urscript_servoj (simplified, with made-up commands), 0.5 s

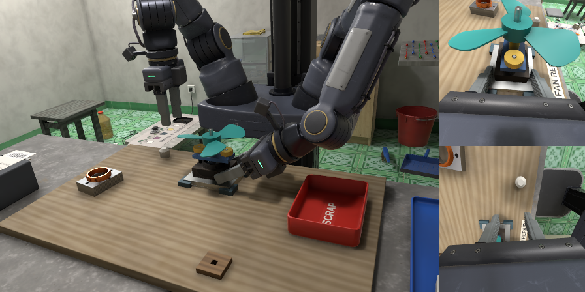R joints -3 26 18 110 -32 57 -56, 410 -129 136, 1 0 -100, -99 -12 -1, 45. L joints 12 52 6 103 53 46 37, 458 33 47, 0 -87 -49, -100 0 0, 67. Torso joints 541. Base. Camera 1042 335 386, -80 -44 -40, -44 89 -9
right: servoj([-0.0560, 0.4514, 0.3075, 1.9198, -0.5646, 0.9876, -0.9843])
right: rq_move(151)
left: servoj([0.2097, 0.8997, 0.1001, 1.7959, 0.9278, 0.8095, 0.6481])
left: rq_move(100)
set_torso([0.541])
set_base([0.000, 0.000, 0.0000])

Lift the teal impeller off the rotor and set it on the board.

right: servoj([-0.2538, 0.6737, 0.3959, 1.5794, -0.5719, 1.2008, -1.0626])
right: rq_move(141)
left: servoj([0.2080, 0.9014, 0.0968, 1.7980, 0.9256, 0.8006, 0.6465])
set_base([0.000, 0.000, -0.0001])
